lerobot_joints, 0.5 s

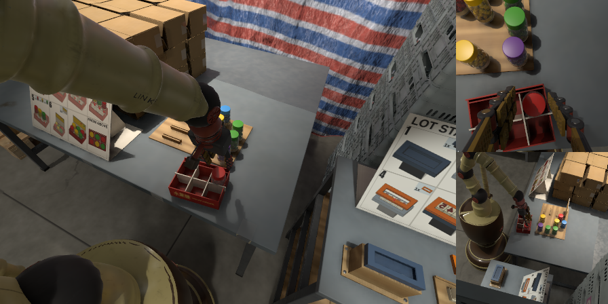R joints 3 -22 38 117 6 29 -14, 466 -7 133, 32 3 -95, 12 -99 0, 51. Torso joints 54. Base. Camera 136 -225 632, 57 33 -76, 54 -84 4
{"j1.pos": 2.8, "j2.pos": -22.2, "j3.pos": 37.9, "j4.pos": 116.9, "j5.pos": 5.9, "j6.pos": 29.1, "j7.pos": -14.3, "grip.pos": 39, "t1.pos": 53.9, "forward.pos": 0.0, "left.pos": 0.0, "turn_left.pos": 0.0}

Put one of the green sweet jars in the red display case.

{"j1.pos": -1.9, "j2.pos": -7.4, "j3.pos": 34.4, "j4.pos": 100.1, "j5.pos": 3.3, "j6.pos": 34.8, "j7.pos": -9.0, "grip.pos": 49, "t1.pos": 53.9, "forward.pos": 0.0, "left.pos": 0.0, "turn_left.pos": 0.0}
